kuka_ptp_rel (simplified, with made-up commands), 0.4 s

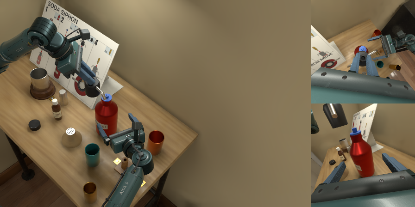R joints 47 4 -47 56 -71 55 -81, 542 128 969, 2 97 -23, 100 -2 0, 109. L joints 48 44 -23 120 -119 100 20, 493 219 1127, 52 -25 -81, -43 -90 0, 19. Torso joints 460. Base. Camera 274 -410 1792, 41 51 -76, 86 -50 13

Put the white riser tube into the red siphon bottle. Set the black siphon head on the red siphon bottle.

R: PTP_REL {A1 1.51, A2 -9.16, A3 -0.88, A4 -10.80, A5 -0.16, A6 -2.55, A7 -4.60}
L: PTP_REL {A1 0.05, A2 -0.10, A3 -0.12, A4 0.00, A5 -0.10, A6 0.02, A7 0.07}
L: GRIP(9.8)
